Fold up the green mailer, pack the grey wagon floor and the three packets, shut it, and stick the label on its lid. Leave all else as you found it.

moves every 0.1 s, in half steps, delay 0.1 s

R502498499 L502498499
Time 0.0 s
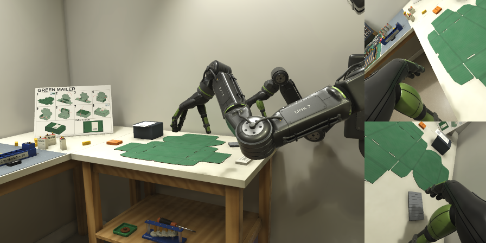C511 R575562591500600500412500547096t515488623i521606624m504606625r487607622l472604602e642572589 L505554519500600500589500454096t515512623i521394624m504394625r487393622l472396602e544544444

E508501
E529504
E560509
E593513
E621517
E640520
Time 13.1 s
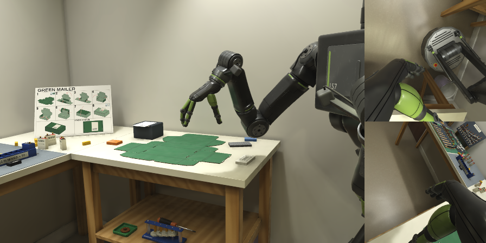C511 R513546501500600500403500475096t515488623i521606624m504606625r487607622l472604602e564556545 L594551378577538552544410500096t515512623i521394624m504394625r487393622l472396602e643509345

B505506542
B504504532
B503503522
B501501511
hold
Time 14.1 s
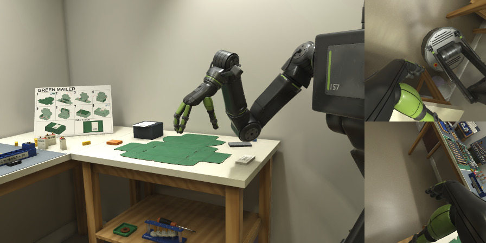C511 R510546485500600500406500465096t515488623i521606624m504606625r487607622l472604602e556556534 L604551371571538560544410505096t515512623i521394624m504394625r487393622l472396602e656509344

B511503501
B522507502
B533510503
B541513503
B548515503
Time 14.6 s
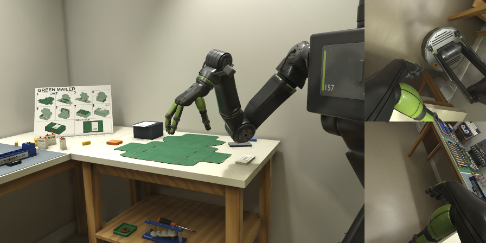C511 R499546476500600499407500464096t515488623i521606624m504606625r487607622l472604602e544556525 L594551363570538561544410505096t515512623i521394624m504394625r487393622l472396602e646510335

B553517504
B555517504
B555517504
B553517504
B550516504
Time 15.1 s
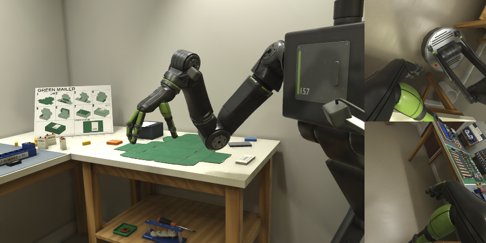C511 R474546454500600500407500463096t515488623i521606624m504606625r487607622l472604602e519556505 L571551343569538562544410506096t515512623i521394624m504394625r487393622l472396602e624509316

B543513504
B535511503
B524508502
B514504501
B505501500
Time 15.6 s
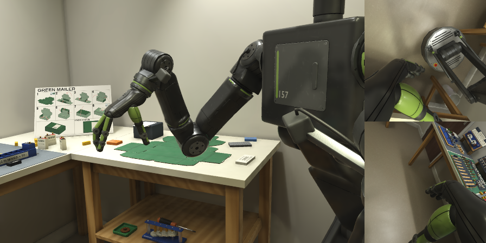C511 R460546441500600500408500462096t515488623i521606624m504606625r487607622l472604602e505556493 L558551331569537562544410506096t515512623i521394624m504394625r487393622l472396602e612509305

B502501496
B503503492
B506505487
B509507483
B511509478
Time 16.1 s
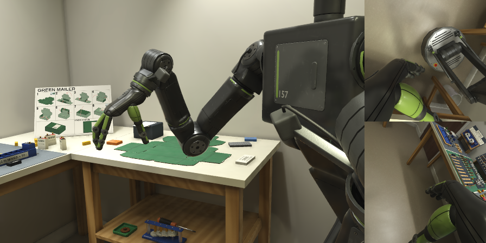C511 R459546444500600500406500465096t515488623i521606624m504606625r487607622l472604602e505556493 L553551330571538560544410504096t515512623i521394624m504394625r487393622l472396602e605509302

B513511473
B515512469
B518513465
B520515461
B521517457
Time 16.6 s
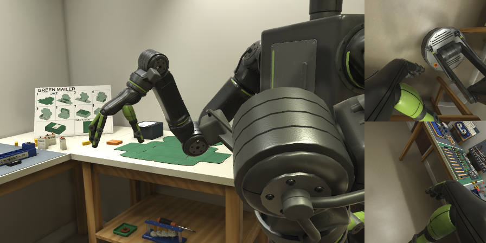C511 R455545449500600500403500476096t515488623i521606624m504606625r487607622l472604602e506556493 L536551326577538552544410500096t515512623i521394624m504394625r487393622l472396602e588509294

B523518453
B526519448
B528520445
B529522442
B531523439
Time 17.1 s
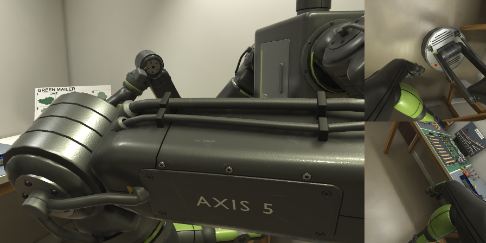C511 R450546461500600500400500497096t515488623i521606624m504606625r487607622l472604602e509556493 L502551323586538534543410490096t515512623i521394624m504394625r487393622l472396602e543509280

B533524435
B534525432
B536526429
B537526427
B539528424
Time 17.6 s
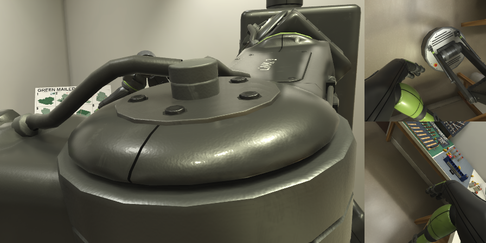C511 R447545477500600500403500523096t515488623i521606624m504606625r487607622l472604602e513556492 L462551330592538510539410479096t515512623i521394624m504394625r487393622l472396602e490509278

B540529422
B540529421
B541529419
B542529418
B543530415
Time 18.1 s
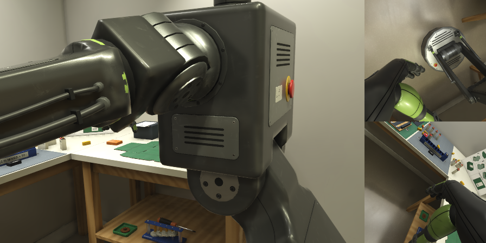C511 R449545495500600500414500552096t515488623i521606624m504606625r487607622l472604602e516556490 L418551350591538482531410468096t515512623i521394624m504394625r487393622l472396602e429509293

B543531415
B544531415
B545531414
B544531413
B543531414
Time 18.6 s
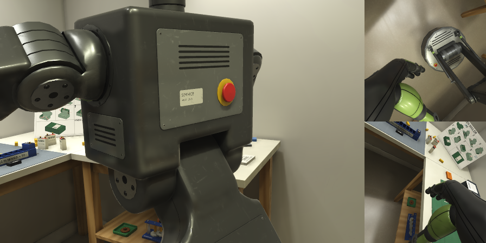C511 R457546513500600500436500577096t515488623i521606624m504606625r487607622l472604602e519556486 L381551386580538453519410460096t515512623i521394624m504394625r487393622l472396602e373509328

B544530414
B543530416
B543531416
B542530418
B542529418
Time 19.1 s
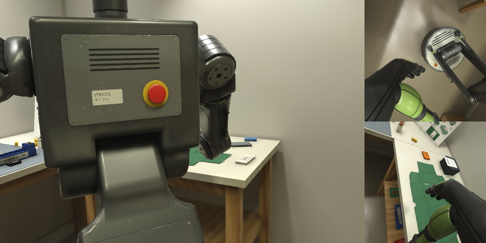C511 R471546528500600500464500593096t515488623i521606624m504606625r487607622l472604602e521556482 L358551432561538430505410456096t515512623i521394624m504394625r487393622l472396602e331509379

B541529419
B540528422
B539528424
B537527427
B536526429
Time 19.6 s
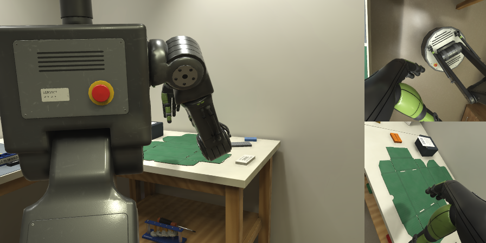C511 R487546537500600500493500600096t515488623i521606624m504606625r487607622l472604602e521556478 L351551478538538415492410457096t515512623i521394624m504394625r487393622l472396602e310509436

B535525431
B533524433
B531523437
B530522442
B529521444
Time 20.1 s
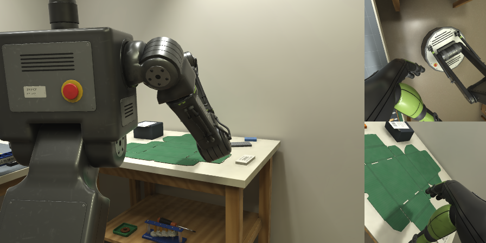C511 R502546540500600500518500598096t515488623i521606624m504606625r487607622l472604602e520556475 L355551517515538409481410460096t515512623i521394624m504394625r487393622l472396602e305509486

B526520448
B524518452
B522517455
B520515459
B518514464
